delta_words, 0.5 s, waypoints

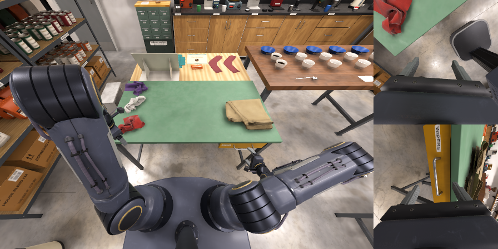R 420 820 316, -4 58 82, 1 -82 58, 85. L -362 590 323, 0 100 0, 78 0 -62, 85. Base. Head 0 55. Camera 1592, 0 82 57, 100 0 0

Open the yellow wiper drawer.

R right 5 down 1 tipaway 1 cw 1 tipright 1 L right 0 tipaway 0 B500500500
